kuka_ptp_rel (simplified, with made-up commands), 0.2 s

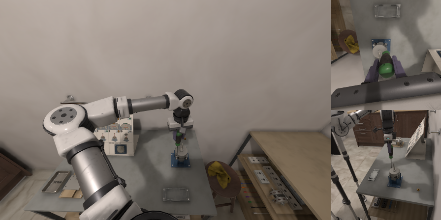R joints -37 108 84 119 71 87 -81, 609 -175 269, -1 0 -100, 3 100 0, 33. Torso joints 666. Base. Camera 255 -20 714, 79 -19 -58, -23 -97 0

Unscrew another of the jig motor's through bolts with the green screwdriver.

PTP_REL {A1 -0.48, A2 0.39, A3 0.12, A4 0.41, A5 -0.28, A6 -0.71, A7 -23.55}
GRIP(23.7)
